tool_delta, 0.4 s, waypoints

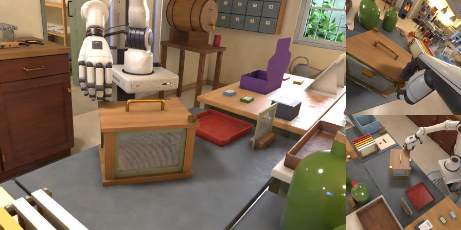R -217 332 965, 2 100 1, 25 1 -97, 42, tips 21 34 177, 30 98 178, 6 98 178, -18 99 173, -39 101 155. Base. Camera 1282, 3 38 92, 100 -8 0

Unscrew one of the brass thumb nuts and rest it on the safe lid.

R500500500500499554499t500500500i500500500m500499500r500500500l500500500
